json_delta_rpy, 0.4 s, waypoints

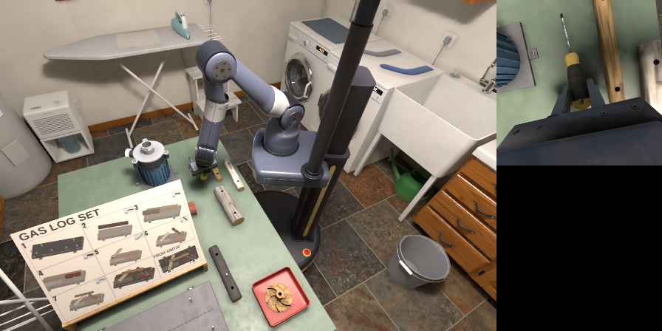R 397 88 826, 20 -31 -93, -84 -55 0, 32. Base. Camera 197 848 1724, 0 -68 -74, -100 -4 5

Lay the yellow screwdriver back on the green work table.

{"arm": {"position": {"x": -3.4, "y": 5.0, "z": -27.7}, "rotation": {"roll": 3.1, "pitch": 1.8, "yaw": 0.0}, "grip": 0.23}}
